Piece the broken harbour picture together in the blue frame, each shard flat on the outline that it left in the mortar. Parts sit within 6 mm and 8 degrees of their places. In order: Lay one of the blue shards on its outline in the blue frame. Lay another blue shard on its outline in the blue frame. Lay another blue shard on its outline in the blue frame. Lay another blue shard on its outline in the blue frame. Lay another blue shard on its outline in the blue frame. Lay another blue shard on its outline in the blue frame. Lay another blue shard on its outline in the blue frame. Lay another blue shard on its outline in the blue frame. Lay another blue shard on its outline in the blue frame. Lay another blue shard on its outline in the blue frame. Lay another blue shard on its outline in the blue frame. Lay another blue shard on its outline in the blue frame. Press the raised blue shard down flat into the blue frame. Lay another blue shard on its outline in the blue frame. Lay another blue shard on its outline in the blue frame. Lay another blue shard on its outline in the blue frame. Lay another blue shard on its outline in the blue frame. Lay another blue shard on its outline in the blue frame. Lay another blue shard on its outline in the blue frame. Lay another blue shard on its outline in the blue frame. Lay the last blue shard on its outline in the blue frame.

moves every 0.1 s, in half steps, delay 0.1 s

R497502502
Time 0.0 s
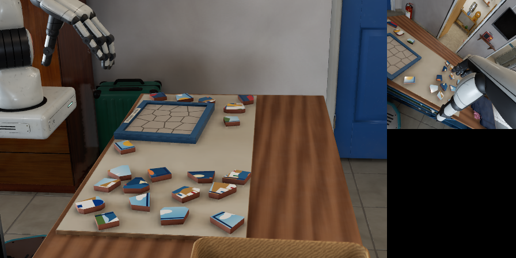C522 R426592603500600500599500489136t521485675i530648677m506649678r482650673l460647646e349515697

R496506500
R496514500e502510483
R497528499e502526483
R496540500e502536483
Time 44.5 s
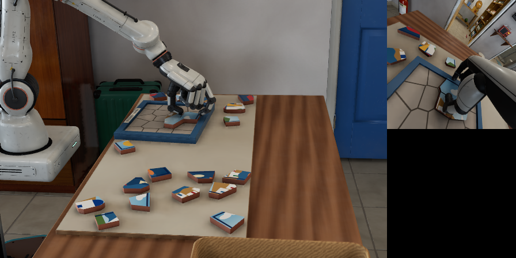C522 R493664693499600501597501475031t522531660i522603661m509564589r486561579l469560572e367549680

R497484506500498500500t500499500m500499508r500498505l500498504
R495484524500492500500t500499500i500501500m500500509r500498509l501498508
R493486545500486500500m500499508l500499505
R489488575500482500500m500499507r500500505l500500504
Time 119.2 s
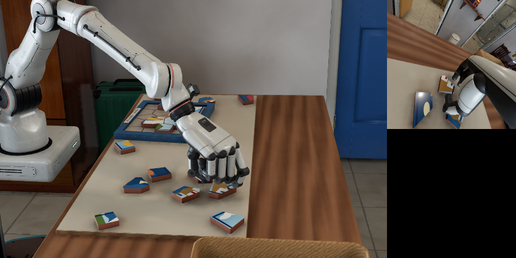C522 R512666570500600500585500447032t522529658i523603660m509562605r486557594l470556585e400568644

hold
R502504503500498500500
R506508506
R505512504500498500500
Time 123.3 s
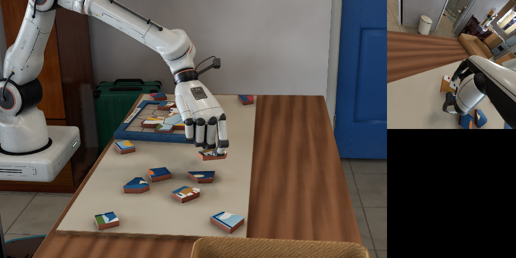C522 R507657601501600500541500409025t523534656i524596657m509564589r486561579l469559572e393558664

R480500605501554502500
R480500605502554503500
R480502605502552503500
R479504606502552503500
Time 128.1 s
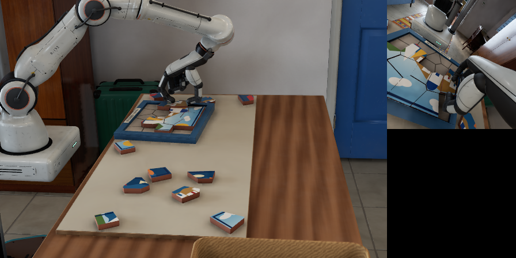C522 R484664721498600502403498525025t524534656i524596657m509564589r486561579l469559572e418575693

R496502497
hold
hold
Rt501512496i502487494
Rt500504499i500495498
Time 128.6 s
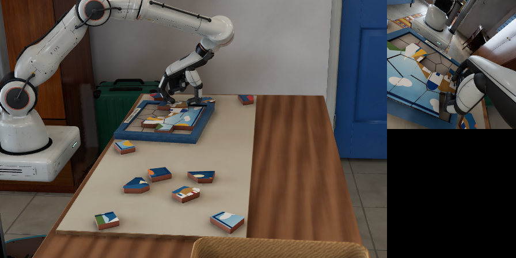C522 R484665721498600502403498524025t524534656i524596657m509564589r486561579l469559572e418575693

Rt500499500i500501500
hold
Rt500497500i500503500
Rt499495503i499506501m500499505r500498503l501498503
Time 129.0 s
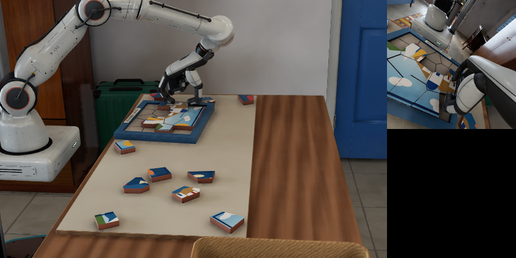C522 R484665721498600502403498524026t524533656i524597657m509564589r486561579l469559572e418575693

Rt499498501m500498510r500499505l500498505
Rm500497511r500495507l501496506
Rm500499510r500498508l501498507
R495498498r500500506l501500505
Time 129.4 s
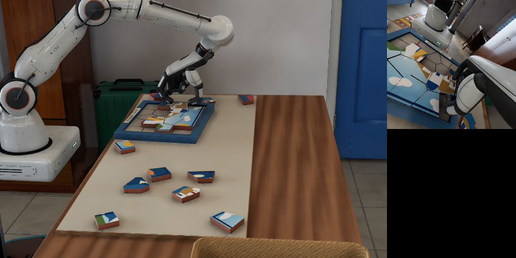C522 R484665721498600502403498524030t523530657i523602658m509561600r486557586l469555578e418575693

R495496498m500501504r500501505l500501504
R495490498l501500503
R496484497500498500500r500500503l500500502
R488482482500494500500r500499502
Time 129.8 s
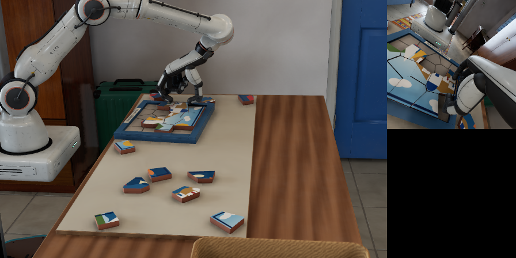C522 R484663721498600502403498524030t523530657i523602658m509562605r486558592l470556584e417574693

R476486461500488500500l500500501
R461488430500480500500
R447490404497474499500
R439492390497474499500
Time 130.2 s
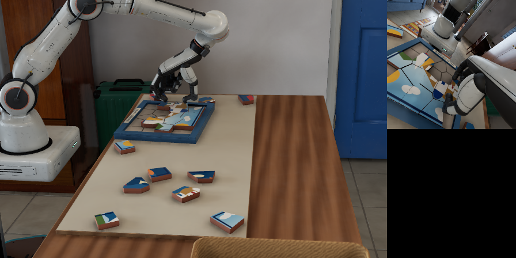C522 R478660710499600503401498513030t523530657i523602658m509562605r486557594l469555585e413570690

R438494388498474501500
R440498387497472502500
R440502387497472502500
R441502389497474502500
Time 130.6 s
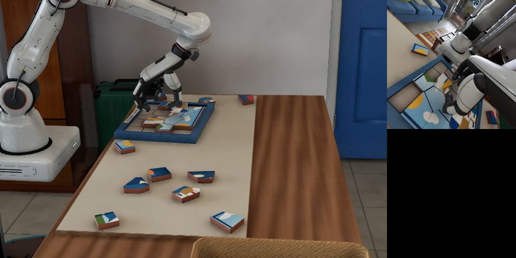C522 R466659685500600502400500492030t523530657i523602658m509562605r486557594l469555585e400560683

R440502387494474501500
R438506388494474501500
R440510392497474502500
R446518399497472502500
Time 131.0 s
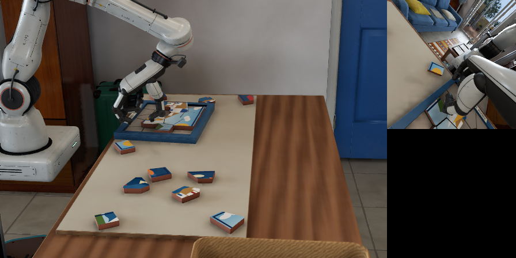C522 R454660662500600502404501473030t523530657i523602658m509562605r486557594l469555585e387554678

R453524412496474500500
R464524435496480500500
R476520461497486502500
R487512480
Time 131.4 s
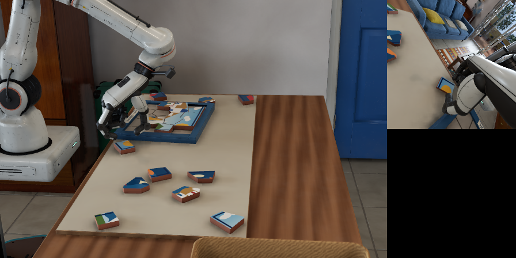C522 R445664645501600501410501456030t523530657i523602658m509562605r486557594l469555585e378551676

hold
R497502499
hold
hold
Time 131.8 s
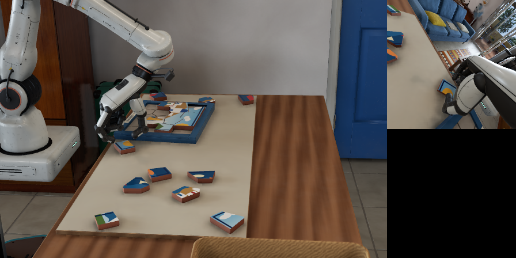C522 R444665643500600500411500455030t523530657i523602658m509562605r486557594l469555585e378551676

hold
hold
R500500500
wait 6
R495510503499498498500
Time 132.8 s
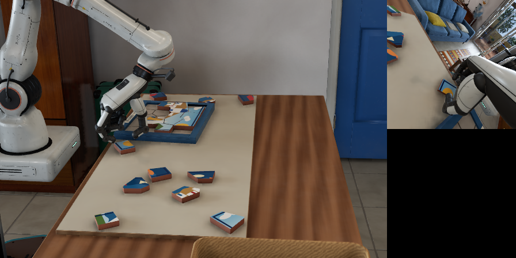C522 R445665643500600500411500455030t523530657i523602658m509562605r486557594l469555585e379551676

R492516507
R491518505502498499500
R496518500
R497516499500500500500
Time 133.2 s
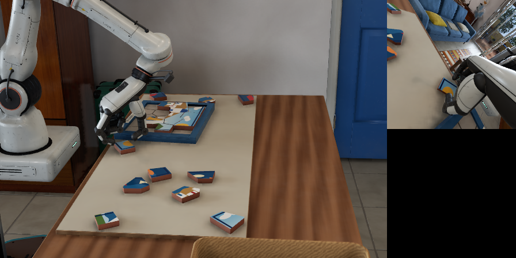C522 R444668644500600500411500454030t523530657i523602658m509562605r486557594l469555585e378551676

R497512499
hold
hold
R498500501
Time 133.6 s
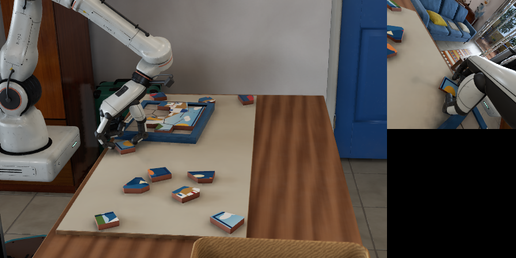C522 R444670644500600500411500454030t523530657i523602658m509562605r486557594l469555585e380552676

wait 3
Rt501505498i501495499
hold
hold
Ri500495499
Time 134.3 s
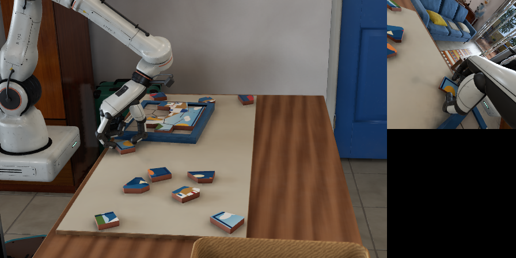C522 R444670644500600500411500454025t523534655i524598657m509562605r486557594l469555585e380552676

Rt500501500i500494500
Rt501505500i501495500
Rt500501500i500499500
Rt500506498i501495497m500500498r500501498l501500498
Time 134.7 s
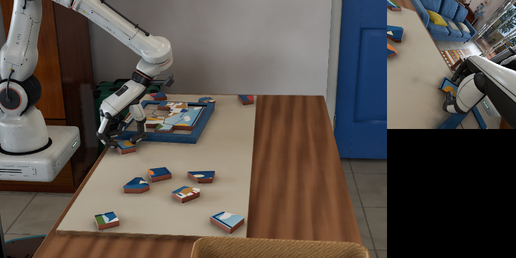C522 R444670644500600500411500454022t524535655i524594657m509562605r486557594l469555585e380552676

Rt501511496i502490495m500499495r500500496l501501496
Rt501515495i502487494r500500496
Rm500500495r500500496l501501496
Ri502486494m500500495r500500496l501501497
Rr500500496l501501497
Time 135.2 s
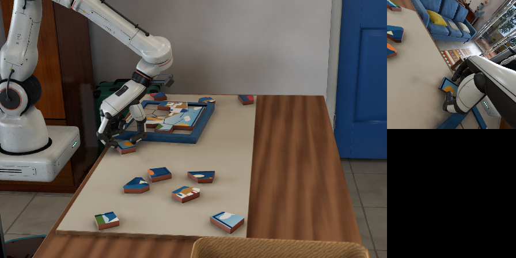C522 R444670644500600500411500454021t524536655i524595657m509562600r486557589l470557580e380552676

Rm500500496r499501496l500501497
Rm500500496r499501496l500500497
R497500499m500500496r500501496l500501497
R497496499m500501496r500501496l500501497
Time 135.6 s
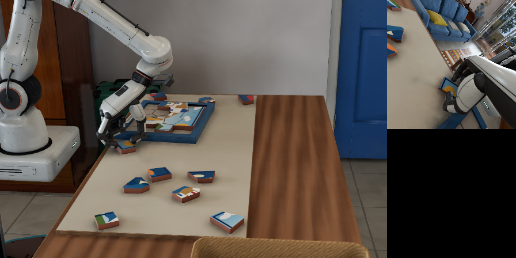C522 R444670644500600500411500454021t524536655i524595657m509562594r486558584l470558576e380552676

R497486499
R497474499m500502498r499502498l500501498
R506466503500494500500
R519464510500482500500
